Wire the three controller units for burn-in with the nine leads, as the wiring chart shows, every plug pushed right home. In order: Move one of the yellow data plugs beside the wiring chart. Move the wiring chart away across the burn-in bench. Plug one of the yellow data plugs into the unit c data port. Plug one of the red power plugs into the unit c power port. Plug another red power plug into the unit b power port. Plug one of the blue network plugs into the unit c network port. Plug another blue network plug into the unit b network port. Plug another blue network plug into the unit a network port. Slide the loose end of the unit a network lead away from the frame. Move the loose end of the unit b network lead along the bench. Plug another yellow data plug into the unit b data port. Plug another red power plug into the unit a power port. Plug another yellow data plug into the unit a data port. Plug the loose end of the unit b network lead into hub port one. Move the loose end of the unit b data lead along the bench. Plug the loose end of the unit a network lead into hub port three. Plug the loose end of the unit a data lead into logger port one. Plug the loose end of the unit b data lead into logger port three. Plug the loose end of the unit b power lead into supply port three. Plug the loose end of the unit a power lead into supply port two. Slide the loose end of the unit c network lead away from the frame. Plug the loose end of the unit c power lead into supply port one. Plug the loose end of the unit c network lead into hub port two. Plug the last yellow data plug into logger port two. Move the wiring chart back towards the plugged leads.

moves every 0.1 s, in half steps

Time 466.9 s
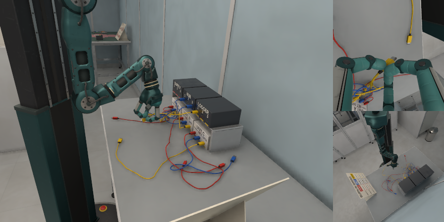C525 R479617473475595518422469554002t500486637i500500629m488507638e427585444

R493480532538536500500t500509493i502501502m513492490
R496484533535538503500i503502503m512492490
R500486533534538506500i503502504m513492490
R505488533533538508500m513492490
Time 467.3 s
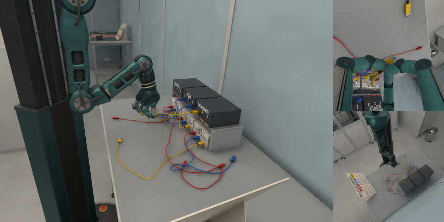C525 R478613481482586547439452563002t500486637i501501629m488507638e424584443

R509488531531540509500i500500501m512492490
R511490528530540512500
R514490524529540515500
R515490522529540515500
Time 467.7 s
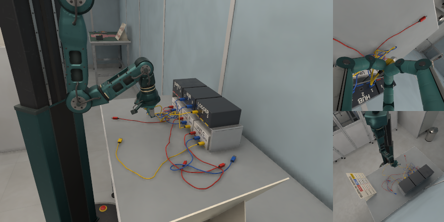C525 R481611488491572569464433565002t500486637i501501629m488507638e422584443

R518490518528540516500
R520492515527540518500
R522492514527538518500
R523492511525538519500
